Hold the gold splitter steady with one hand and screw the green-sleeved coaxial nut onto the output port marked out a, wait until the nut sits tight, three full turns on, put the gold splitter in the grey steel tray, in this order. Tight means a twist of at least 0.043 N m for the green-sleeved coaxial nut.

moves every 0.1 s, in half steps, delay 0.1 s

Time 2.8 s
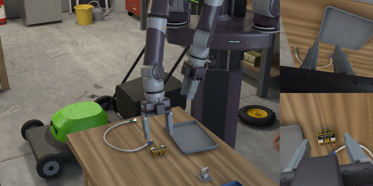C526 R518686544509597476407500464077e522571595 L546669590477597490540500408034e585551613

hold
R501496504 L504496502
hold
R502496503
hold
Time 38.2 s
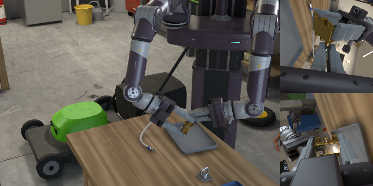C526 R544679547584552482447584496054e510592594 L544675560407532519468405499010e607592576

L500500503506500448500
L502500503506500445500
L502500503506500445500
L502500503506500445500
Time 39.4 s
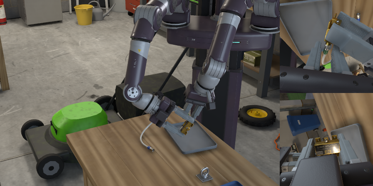C526 R544679547583552481446584495054e510592594 L544675560469592523405470493025e589570584

L500498503499500516500
R502498503 L500498503497500540500
L501498504497500562500
L503496500495500579500
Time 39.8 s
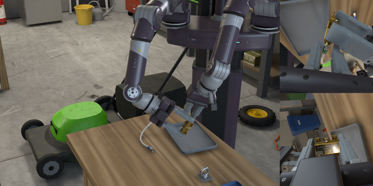C526 R544679547583552481446584495054e510592594 L544676561448582523415448494025e595571581

L500496497492498592500
L500496497491498594500
L502494496491496584500
L503494498494496565500
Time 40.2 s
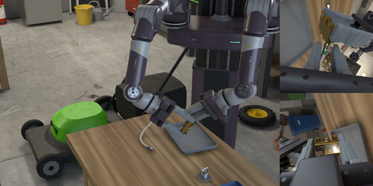C526 R544679547583552481446584495054e510592594 L544675560410538520461408498025e607591575

L503496500496498541475
L502498503497498520500
hold
hold
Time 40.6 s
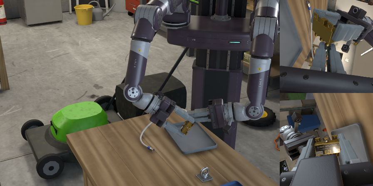C526 R544679547583552482446584496054e510592594 L544675560404521519478402499010e609600575

L501498502501500492500
L501498502502500476500
L501498502504500462500
L501498504505500454500
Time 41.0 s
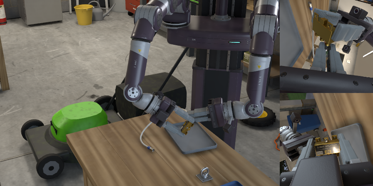C526 R544679547584552482447585496054e510592594 L544675560407532519467405499010e607592575

L502498503506500448500
L502500503506502445500
L502500503506502445500
L502500503506500445500
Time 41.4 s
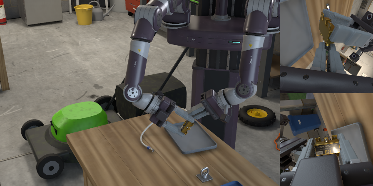C526 R544679547584552482447585496054e510592594 L544675560426564521434425496010e600576579

L502498503506500445500
L502498503506500448500
L503500500505498454500
L503500500503498465500
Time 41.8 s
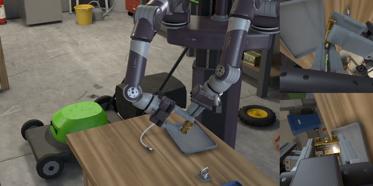C526 R544679547584552482447584496054e510592594 L544675560457587523410457495010e591570583

L504498502503500478500
hold
hold
hold
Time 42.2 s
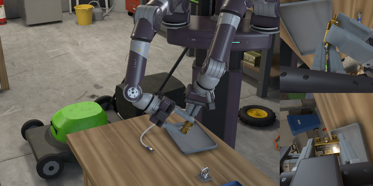C526 R544679547583552482446584496054e510592594 L544676560469592523405470494010e589570583

L502496503500498500515
hold
L501498502
hold
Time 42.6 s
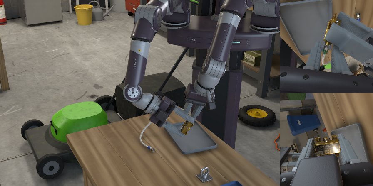C526 R544679547583552481446584495054e510592594 L544675560469592523405470494025e589570584

L500498503501500514500
L500498503500500540500
L501498504496500564500
L502498503493500580500
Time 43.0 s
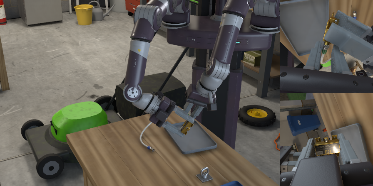C526 R544679547583552481446584495054e510592594 L544676561453585524412453494025e595571581

L502496499493498590500
L501494494491498594500
L502494496491496584500
L504496499493496563500
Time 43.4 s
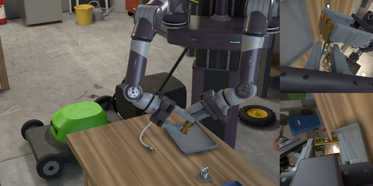C526 R544679547583552481446584495054e510592594 L543675560410538520461408498025e607591575

L504498502496498541475
hold
L501496504
hold
